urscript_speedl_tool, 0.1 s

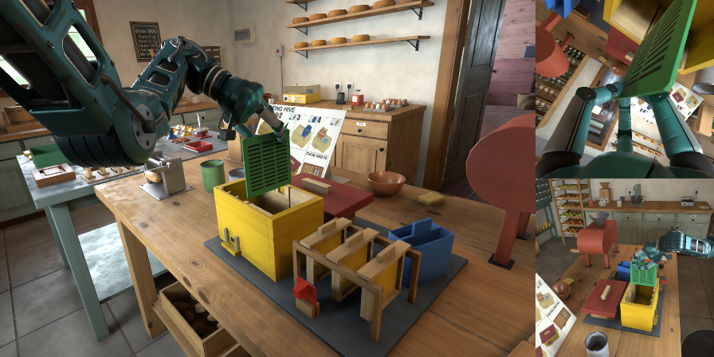R 11 147 635, 59 71 37, -58 6 81, 0, tips 0 -11 152, 6 3 152, -6 3 152. Base. Camera 429, -2 36 93, 100 6 0

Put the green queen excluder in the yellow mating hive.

speedl(in_tool([0.011, 0.003, 0.019, -0.01, 0.04, 0.01]), a=5)
rq_move(243)
set_thumb([0.000, 0.000, 0.000])
set_index([0.000, 0.000, 0.000])
set_middle([0.000, 0.000, 0.000])
set_base([0.000, 0.000, 0.00])
